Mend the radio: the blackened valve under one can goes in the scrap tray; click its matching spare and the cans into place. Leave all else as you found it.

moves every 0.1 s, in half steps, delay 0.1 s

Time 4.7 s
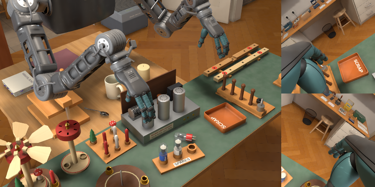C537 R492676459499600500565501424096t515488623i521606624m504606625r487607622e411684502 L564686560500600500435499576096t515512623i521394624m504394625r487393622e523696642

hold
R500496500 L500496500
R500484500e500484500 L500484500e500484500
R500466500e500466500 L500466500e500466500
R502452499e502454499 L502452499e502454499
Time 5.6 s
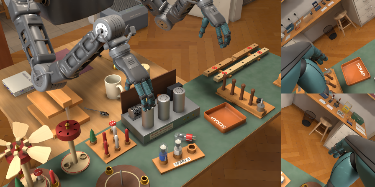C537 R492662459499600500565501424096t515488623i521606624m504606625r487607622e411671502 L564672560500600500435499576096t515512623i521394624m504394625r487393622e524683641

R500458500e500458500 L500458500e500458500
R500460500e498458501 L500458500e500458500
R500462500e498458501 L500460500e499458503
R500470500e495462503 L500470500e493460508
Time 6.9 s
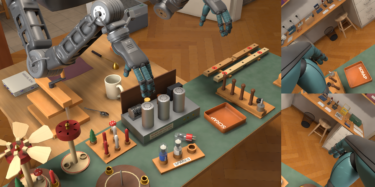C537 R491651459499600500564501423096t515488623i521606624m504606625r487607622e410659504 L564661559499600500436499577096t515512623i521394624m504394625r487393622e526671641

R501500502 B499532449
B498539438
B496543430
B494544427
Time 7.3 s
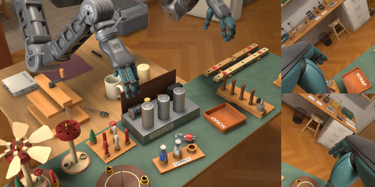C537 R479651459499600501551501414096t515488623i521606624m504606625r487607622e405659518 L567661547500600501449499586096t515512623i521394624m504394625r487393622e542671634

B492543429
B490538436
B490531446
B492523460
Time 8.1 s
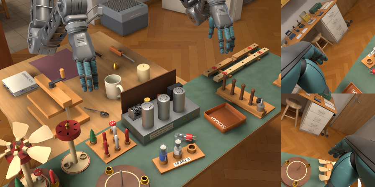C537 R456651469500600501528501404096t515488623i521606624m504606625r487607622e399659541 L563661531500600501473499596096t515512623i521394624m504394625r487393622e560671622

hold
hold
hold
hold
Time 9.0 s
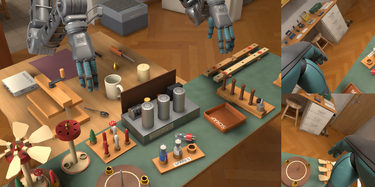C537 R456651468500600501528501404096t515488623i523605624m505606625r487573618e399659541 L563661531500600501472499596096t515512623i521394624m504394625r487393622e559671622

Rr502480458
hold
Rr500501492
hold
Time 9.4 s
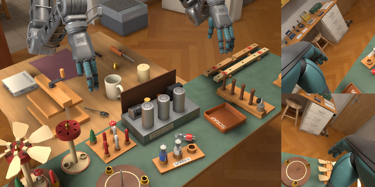C537 R456651468500600501528501404096t515488623i523606624m506606625r490540568e399659541 L563661531500600501472499596096t515512623i521394624m504394625r487393622e559671622

hold
Li501500500m501500500r500516501
Li502500500r500543492
Li502500500m502500500r502562465
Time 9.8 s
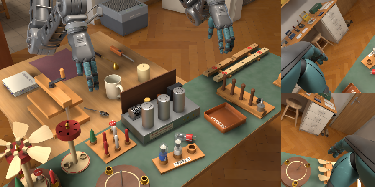C537 R456651468500600501528501404096t515488623i523606624m506606625r490540566e399659541 L563661531500600501472499596096t515512623i522395624m505394625r487414622e559671622

Lr503547448
hold
hold
Lr500501494
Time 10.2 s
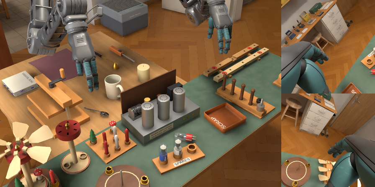C537 R456651468500600501528501404096t515488623i523606624m506606625r490540566e399659541 L563661531500600501472499596096t515512623i523394624m506394625r490461571e559671622

Rt500503501i500496501m500496500 Lr500499496
R511510509500494500500t500505501i500492501m500495500e489502501 L505514504
R525522523500486500500m500495500e476504503 L514532509r500499498
R542542543500474500500t500506501i501495500m500495500e479516516 L524558518
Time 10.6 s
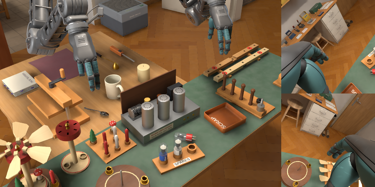C537 R458653470499600501532501405092t515492624i523598625m506602625r490540566e397659541 L564664531500600501472499596096t515512623i523394624m506394625r490460567e559672625

R559556557500464500500t500505500m500495500e491528529 L533578523
R570566569500458500500t500505501i500498500m500498500e499534536 L539588525
R573568572500458500500t500501500i500501500m500498500 L539588525498500499500
R573568569500458500500i500501500 L531572519
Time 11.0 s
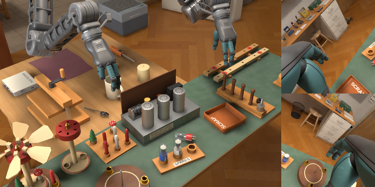C537 R471666483499600500557501418084t515498625i524596625m506598625r490540566e396665547 L572681536500600500472500596096t515512623i523394624m506394625r490460566e555674638

R573570569498458499500 L521552515
R569570567500462497500 L512528508
R563572561501468498500e491510516
R556576552500478500500e489506509
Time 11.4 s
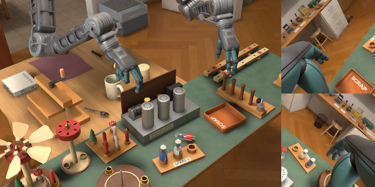C537 R486680498500600500577500436085t515497625i524597625m506597625r490540566e396670553 L575689539500600500473500596096t515512623i523394624m506394625r490460566e553675643

R546580544500486500500e497512516
R543582542e506520526
R540580539e501510514
R532566530e498502506
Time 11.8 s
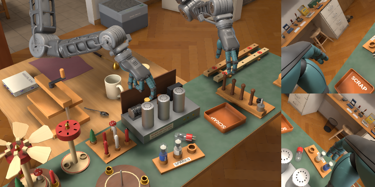C537 R495697507500600500581500441085t515497625i524597625m506597625r490540566e396672557 L575689539500600500472500596096t515512623i523394624m506394625r490460566e553675643

R522552521e499502507
R512530513e504504508
hold
hold
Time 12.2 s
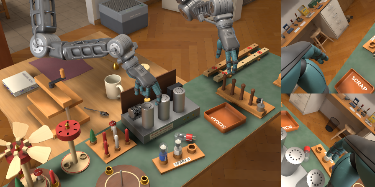C537 R498704510500600500581500441085t515497625i524597625m506597625r490540566e396672558 L575688538500600500472500596096t515512623i523394624m506394625r490460566e553675643

hold
R500500500
hold
R500510500t500509500i500490500m500490500
R499530502t500511500i500488500m500488500
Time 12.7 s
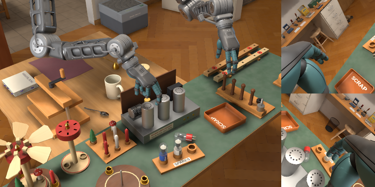C537 R498704510500600500581500441084t515497625i524596625m506596625r490540566e396673558 L575688538500600500472500596096t515512623i523394624m506394625r490460566e553675643

R498552506500498500500t500510500i500489500m500488500
R498564506t500510500i500488500m500488500
R499562504t500510500i500488500m500488500
R500548500t500509500i500488500m500488500
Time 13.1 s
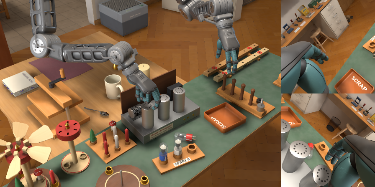C537 R498715510500600500581500442053t515511625i524580626m506580625r490540566e395674561 L575688538500600500472500596096t515512623i523394624m506394625r490460566e553675643

R500530500t500509500i500495500m500495500
R499518502t500502499m500498499
Rt501518496i499492498m500492497r500500498
R497506500t502532491i498484496m500485494r500500497
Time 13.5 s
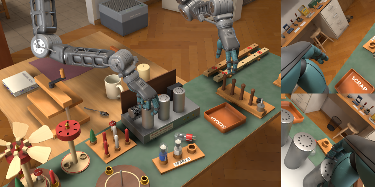C537 R498720510500600500581500442044t515515625i524574626m506575625r490540566e396675562 L575688538500600500472500596096t515512623i523394624m506394625r490460566e553675643

R497500500t503538489i498481495m500482494r500500497
R497490500r500500497
R497476500t503539487i497479494m499479493r500500497
R500456500
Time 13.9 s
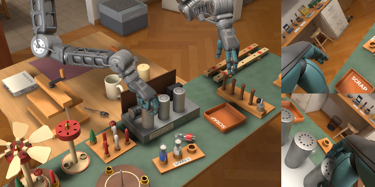C537 R498719511500600500581500442041t516517624i524573625m506574625r490541562e395675561 L575688538500600500472500596096t515512623i523394624m506394625r490460566e553675643

R501434498r500501497
R501406498
R500396500
R500410500r500501498
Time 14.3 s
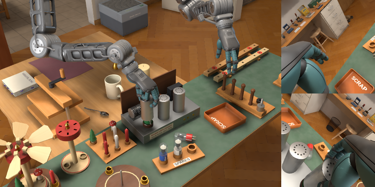C537 R498704510500600500581500442041t516517624i523573625m505574625r490541559e396672558 L575688538500600500472500596096t515512623i523394624m506394625r490460566e553675643

R502438501
R502468501
R500490500t502539487r500501499
hold
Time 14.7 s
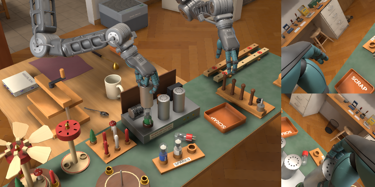C537 R498693511500600500581500442041t516517624i523573625m505574625r490542557e397671555 L575688538500600500472500596096t515512623i523394624m506394625r490460566e553675643

hold
hold
R503522503497500500500
R503546505494500500500
R503572505494500500500t502538488i498480495
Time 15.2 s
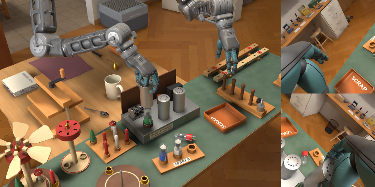C537 R498696511500600499581499442041t515517624i523573625m505574625r490543556e396672557 L575688538500600500472500596096t515512623i523394624m506394625r490460566e553675643

R502584501
R500584500
R500572500
R500556500t502536489i498481495m501481494
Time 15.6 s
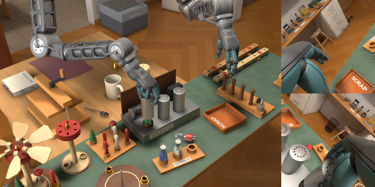C537 R498712511500600497581499442041t515517624i524572625m505574625r490543556e395675561 L575688538500600500472500596096t515512623i523394624m506394625r490460566e553675643

R500540500
R500522500t502535489i498482495m500481494
Rt503534490
R500500500t503533491i498483496m499481494
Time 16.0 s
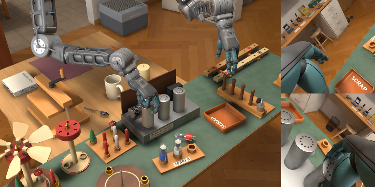C537 R498720511500600497581498442041t514517624i524572625m507574625r490543556e396675563 L575688538500600500472500596096t515512623i523394624m506394625r490460566e553675643

hold
R500502500t504538488i498481495m500479493
R497512500t505543485i497479494m499477492
R495524503
R490532505t505542485
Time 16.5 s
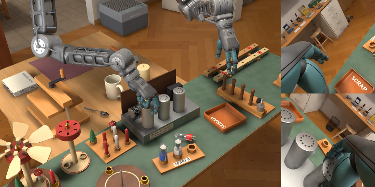C537 R498720511500600497581498442040t514517624i524572625m506574625r490543556e395675563 L575688538500600500472500596096t515512623i523394624m506394625r490460566e553675643

R486542507m500478492
R485542508
Rt505543484i497478494m500478492
hold
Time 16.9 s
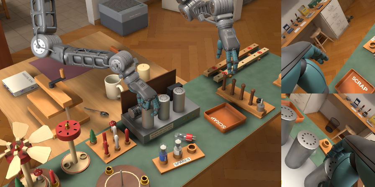C537 R498722511502600496581496442040t515517624i524571625m505574625r490543556e395676564 L575688538500600500472500596096t515512623i523394624m506394625r490460566e553675643

hold
R492510504t504541486i498479494r500500499
R497492500t503533490i498483495m500482494
R500492500t502525494i498487497m501486496
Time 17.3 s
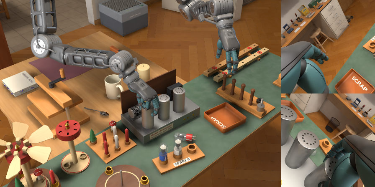C537 R498722511500600497581498442040t515517624i525572625m505574625r490543556e395676563 L575688538500600500472500596096t515512623i523394624m506394625r490460566e553675643

R498492499t501519496i498490498m501489497
Rt501516497i499492498m501490497
Rt501513498i499493499m500491498
Rt500509499i499495499m500494499
R500496500t500503500i499498500m500498500
Rt500499500i500501500m500501500
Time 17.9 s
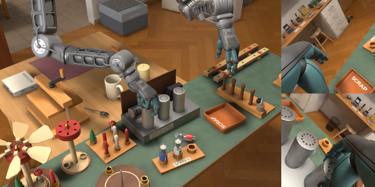C537 R498721511500600497581498442043t515516624i524573626m506575626r490543555e396675563 L575688538500600500472500596096t515512623i523394624m506394625r490460566e553675643

R500486500t500497500i500503500m500503500
R498472499t500496500i500505500m500505500
R498448499t500486499i500516499m500515499r500498504e496492483
R502430501t500482499i500521499m500519499r500497506e498490480
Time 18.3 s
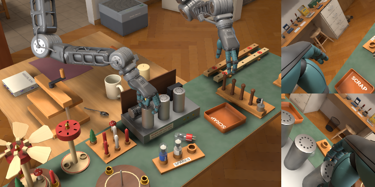C537 R498716511500600497581498442057t515510624i524581626m506583626r490543556e395675562 L575688538500600500472500596096t515512623i523394624m506394625r490460566e553675643

R515426510t500487500i499516500m500514499r500497507e514492483
R533438523503500500500r500499506e530494489
R554464538r500500504
R566490545504500501500r500501503
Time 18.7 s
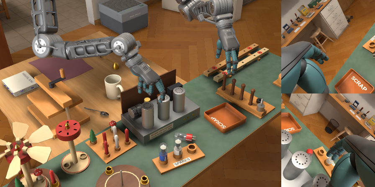C537 R504703515500600498581499442085t515497624i523597626m506596625r490540564e401673559 L575688538500600500472500596096t515512623i523394624m506394625r490460566e553675643

R560504543
R544504532503500500500r500500501
R523504517
hold
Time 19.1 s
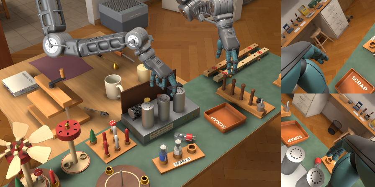C537 R514704522500600500581500442085t515497624i523597626m506596625r490540566e409674561 L575688538500600500472500596096t515512623i523394624m506394625r490460566e553675643

hold
hold
R500524500t500512500i500490500m500488500
R501550498
R500566500t500511500i500490500m500488500
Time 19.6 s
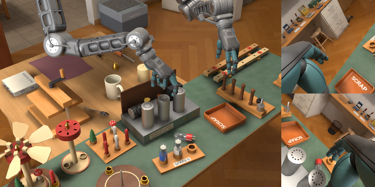C537 R514707522500600500581500442072t515503625i523591626m506590625r490540566e409674562 L575688538500600500472500596096t515512623i523394624m506394625r490460566e553675643

R500566500t500510500i500490500m500488500
R500554500t500510500i500490500m500488500
R500538500t500510500i500490500m500489500
R501520498t500509500m501500500
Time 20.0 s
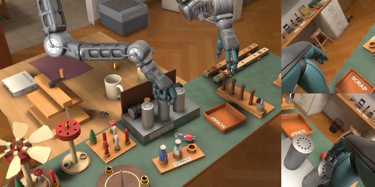C537 R514719522500600500581500442047t515515625i523578626m506576625r490540566e408675565 L575688538500600500472500596096t515512623i523394624m506394625r490460566e553675643

R498512499t500497500i500494500m500501500
Rt500506499i500496499m500495499
R498502499t501522495i499489497m499486496r500500497
R500492500t503537489i498483495m499481494
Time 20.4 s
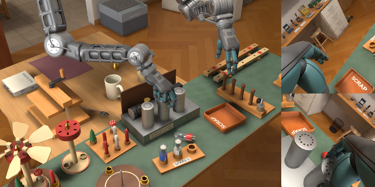C537 R514721522500600500581500442044t516515625i524574626m506575625r490540566e408675565 L575688538500600500472500596096t515512623i523394624m506394625r490460566e553675643

R499478502t503540487i498481495m499481493r500500497
R500458500t503540487i498479495m500479493r500500497
R498442499
R501416498r500500497
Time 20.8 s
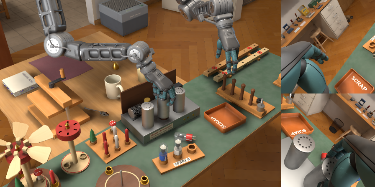C537 R514717522500600500581500442041t516517624i524573625m506574625r490540562e408675564 L575688538500600500472500596096t515512623i523394624m506394625r490460566e553675643

R500396500t503540486r500501497
R502404501t503538487i498481495
R500428500t503537488i498482495m499481493r500501497e508486478
R500462500t503535489r500501498
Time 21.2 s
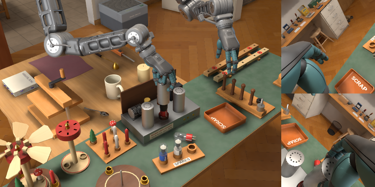C537 R514698522500600500581500442041t515517624i524573626m507574626r490541559e410673561 L575688538500600500472500596096t515512623i523394624m506394625r490460566e553675643

R500486500t503534490i497483496m499482494r500501498
Rr500501499
Rt503533491i497484496r500501499
hold
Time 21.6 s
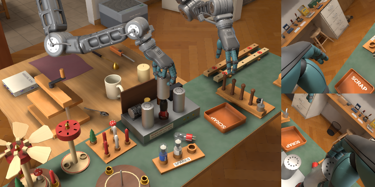C537 R514693522500600500581500442041t515517624i524573626m507574626r490543556e411672559 L575688538500600500472500596096t515512623i523394624m506394625r490460566e553675643

hold
R493482489t503530492i498485496m499484495 L475504492t500489501i500515501m500512500
R485466471t503529493m499485495e486480467 L445508485
R465468436498502499500t502527493i499486497e466470448 L408512472t500486501i501512500m500512500
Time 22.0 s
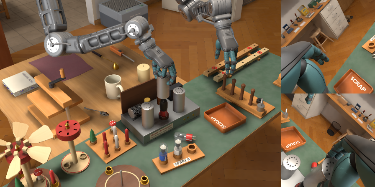C537 R513690520500600500581500442041t516517624i523573625m506574626r490543556e410670556 L570689537500600500472500596083t515504624i523407626m506403625r490460566e551676642

R447482408t502526494i499487497m499486496e453470447 L383514464t500493500m500505500
R437494395498500499500e443464444 L369518463t500495500i500503500m500505500
R438498390t501525494e448462451 L366516463t500496500m500505500
R438498387m500487496 L366518463t500494500i500504500m500503500r500500499
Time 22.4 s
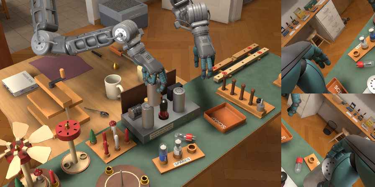C537 R503688502500600499581499441042t516516624i524573625m506573626r490543556e402665547 L547692531500600500472500596071t515496624i524412625m506410625r490460566e545679638

R438502390498500499500i499488497 L369520463t500498500i500501500m500502500r499500500
R440520397t501525495 L384534467t500492500i500504500m500504500r500500499e459510468
R447544411498500499500 L404548471t500501500i500499500m500501500r500500501e480504478
R467574440 L436556480e488502492
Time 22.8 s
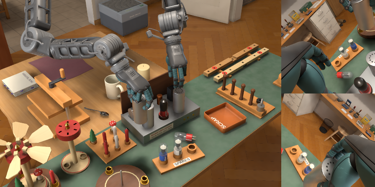C537 R489692477501600498581498441042t516516624i524573625m506573625r490543556e394659540 L519700523501600500473500596060t515490625i524415625m506414625r490460566e533682629

R485600469 L462552489e487502500
R493614489 L481534497e490502505
R497614495 L494512500499498502500e497502503
R497608495 L501500498
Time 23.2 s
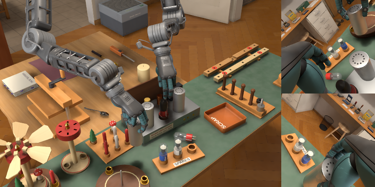C537 R486714473502600498581498441042t516516625i524572625m506573625r490543556e396662544 L514707522500600500472500596065t515493624i524413625m506413625r490460567e531683629

R498600493 L503500500500500500500
R500576497 L500500500
R498550499
R500532500
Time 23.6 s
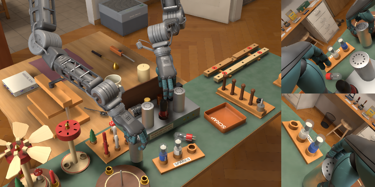C537 R486730472502600498581497441042t516516625i524572625m506573625r490543556e401664546 L514707522500600500472500596065t515493624i524413625m506413625r490460567e531683629

R498526499
R500516500
hold
hold
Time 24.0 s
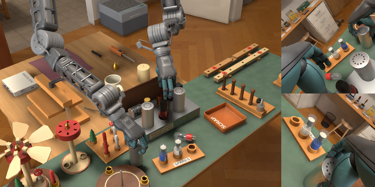C537 R486734472502600498581497441042t516516624i524572625m506573625r490543556e402664546 L514707522500600500472500596065t515493624i524413625m506413625r490460567e531683629

R500500500t501519497i498492499m500491498 L498526499t500494500i500506500m500506500
R500496500t500506499i499497499m500497499 L498550499t500488500i500512500m500512500
R500484500t500499500i500501500m500501500 L497568500i500512500m500512500
R500466500t500497500i501503500m500503500 L497570500t500490500i500512500m500512500
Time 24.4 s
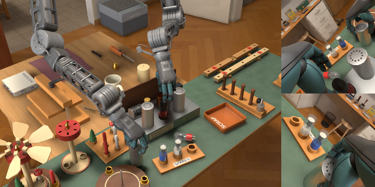C537 R486732472502600498581498441044t516514624i524573625m506574626r490543556e401664546 L514715521500600500472500596045t515484625i524423625m506423625r490460567e531683631

R500438500t500496500i501505500m500505500 L497558500t500490500i500512500m500512500
R498418499t500487500i500516500m500516500r500498504 L498538499t500490500i500505500m500505500
R498406499t500490500m500513500r500499505 L498520499t500495500i500506500m500506500
R499402502t500494500i499509500r500499505 L500510500t500495498i499503499m500504498r500500499
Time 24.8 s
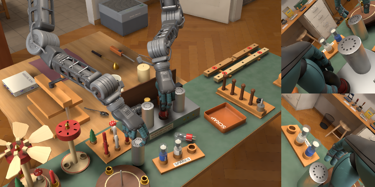C537 R486717472502600498581497441068t516504625i524588626m506588626r490542559e397662544 L513724521500600500472500596029t515476625i524433626m506432626r490460567e530683632

R498400512t499500500r500499506 L500506500t502482494i499510497m500510496r500500497
R494402526r500499505 L500504500t503469488i498514495m500515493
R486412554r500499504e457494498 L499494502t503466487i498515495m499516493r500500497
R478424576502500501500 L500484500i498515495r500500497
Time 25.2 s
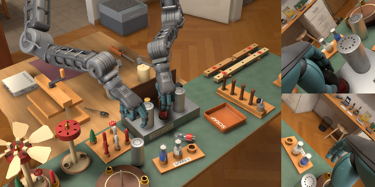C537 R485697478502600498581497441071t515504625i524590625m506590626r490540565e390661543 L514725522500600500472500596025t516474624i524435625m506434625r490460563e530683633

R473436595 L500476500r500500497
R473442603 L501472498m500517493r500500497
R475446604504500501500 L500478500r500499497
R476452597
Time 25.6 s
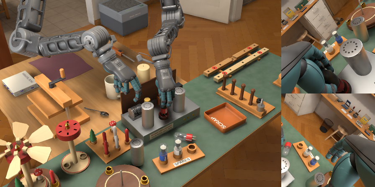C537 R480685495501600498581498441071t515504625i524590625m506590626r490540566e381662546 L514721521500600500472500596024t515474624i524435625m505434625r490460560e530683632

R480462577 L500500500i497516495r500499497
R486474554
R494486526502500501500
R499496510 Lt503469489m500516494r500499499
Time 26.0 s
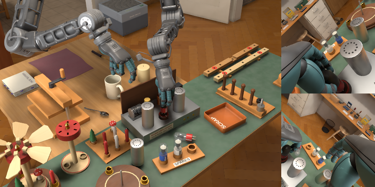C537 R476678510501600499581499441071t515504625i524590625m506590626r490540566e375663549 L513720521500600500472500596024t515474624i524435625m505434625r490458557e530683632

Lt502470489i498515495
hold
Lt502472490i498514495m500515494
Lt502474491i498513496m501514494r500499500
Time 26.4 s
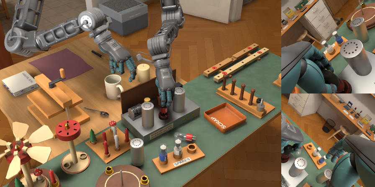C537 R476678510500600500581500441071t515504625i524590625m506590626r490540566e375663549 L514720521500600500472500596025t515474624i524435625m505434625r490457556e530683632

L500496500t502475492i498512496
L503480497m500513495
L509460489t502475492
L526444467
